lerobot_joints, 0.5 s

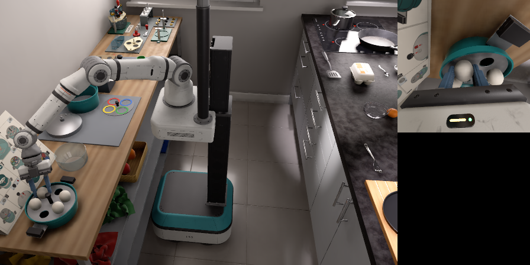R joints -43 65 60 37 53 86, 525 578 70, -23 44 -87, -90 -43 1, 42. Torso joints 598. Base. Camera -191 1341 1106, 9 -75 -66, -99 -11 -1
{"j1.pos": -43.0, "j2.pos": 64.9, "j3.pos": 59.6, "j4.pos": 36.6, "j5.pos": 52.8, "j6.pos": 85.5, "grip.pos": 38, "t1.pos": 598.0, "forward.pos": 0.0, "left.pos": 0.0, "turn_left.pos": 0.0}

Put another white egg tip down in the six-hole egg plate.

{"j1.pos": -43.0, "j2.pos": 64.9, "j3.pos": 59.7, "j4.pos": 36.6, "j5.pos": 52.8, "j6.pos": 85.5, "grip.pos": 51, "t1.pos": 598.0, "forward.pos": 0.2, "left.pos": 0.0, "turn_left.pos": 0.0}
